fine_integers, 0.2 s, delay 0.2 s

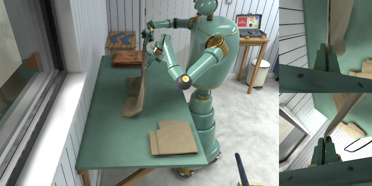R 458 -183 359, 31 83 -46, -64 -17 -75, 4. L 465 164 354, 51 -13 -85, -82 22 -52, 3. Base. Camera 572 1532 1039, -3 -83 -55, -100 4 0
45847,-18258,35948,-18324,9207,1358,367,46545,16403,35430,-16651,21758,-6115,322,0,0,0

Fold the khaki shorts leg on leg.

40959,-18379,31696,-18943,8695,645,586,41721,16542,31044,-17191,21046,-6075,0,1,23,3
